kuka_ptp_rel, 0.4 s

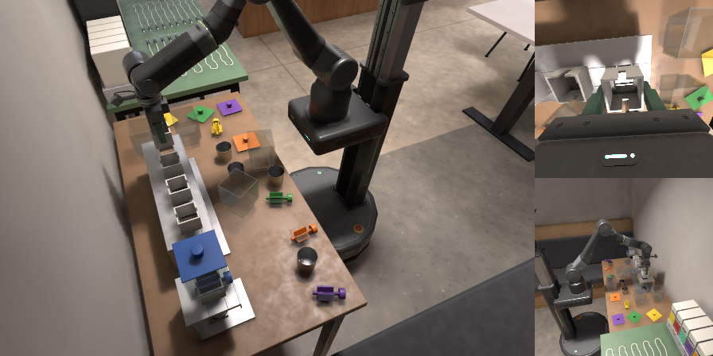R joints -5 48 65 0 67 5, 663 -14 209, 0 -1 -100, 0 -100 1, 58. Torso joints 475. Base. Camera 652 853 912, -24 -61 -76, -92 39 -1

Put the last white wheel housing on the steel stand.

PTP_REL {A1 -0.03, A2 1.64, A3 1.17, A4 -0.01, A5 -2.80, A6 0.05}
GRIP(46.5)
